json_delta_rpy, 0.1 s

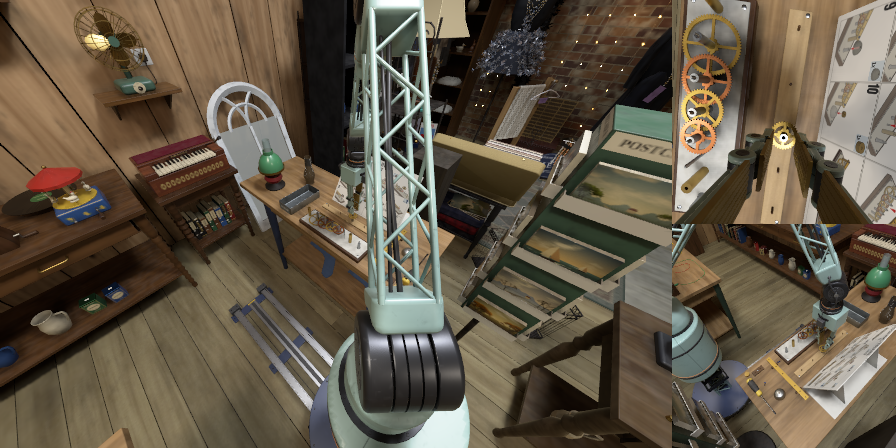R 534 -531 885, 0 0 -100, 0 -100 0, 30. Base. Camera 35 150 1598, 48 -53 -70, -74 -67 0

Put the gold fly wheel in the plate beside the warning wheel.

{"arm": {"position": {"x": 0.7, "y": 0.5, "z": -5.7}}}
